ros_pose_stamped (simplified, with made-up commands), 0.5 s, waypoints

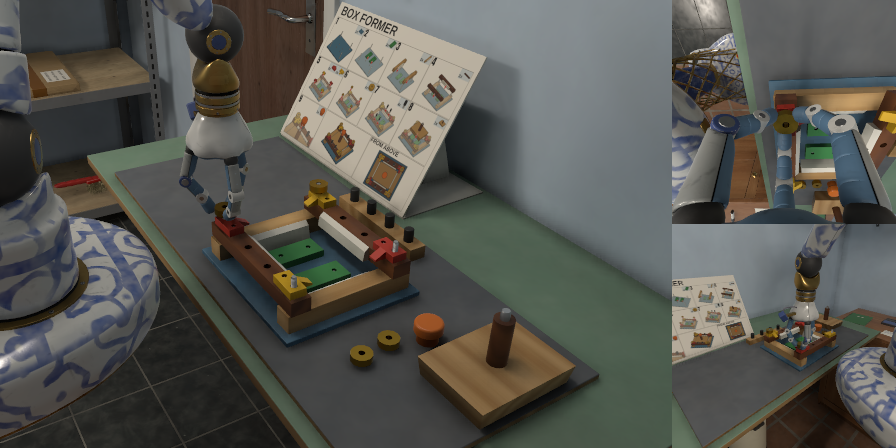R 361 93 102, -1 1 -100, 85 -52 -1, 22, tips 0 -17 145, 17 10 146, -18 11 146. Base. Camera 1 -744 609, 48 71 -51, 84 -54 3
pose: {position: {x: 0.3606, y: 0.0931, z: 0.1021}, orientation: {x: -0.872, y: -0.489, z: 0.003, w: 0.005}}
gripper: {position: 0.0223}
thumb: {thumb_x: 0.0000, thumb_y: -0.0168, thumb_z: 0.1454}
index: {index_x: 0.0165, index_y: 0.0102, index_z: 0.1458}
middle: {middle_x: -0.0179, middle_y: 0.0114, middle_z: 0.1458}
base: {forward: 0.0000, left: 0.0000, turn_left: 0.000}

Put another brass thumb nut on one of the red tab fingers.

pose: {position: {x: 0.3636, y: 0.0911, z: 0.1019}, orientation: {x: -0.999, y: 0.036, z: 0.005, w: 0.001}}
gripper: {position: 0.0086}
thumb: {thumb_x: 0.0000, thumb_y: -0.0031, thumb_z: 0.1388}
index: {index_x: -0.0039, index_y: 0.0033, index_z: 0.1349}
middle: {middle_x: 0.0017, middle_y: 0.0004, middle_z: 0.1350}
base: {forward: -0.0001, left: -0.0002, turn_left: -0.001}
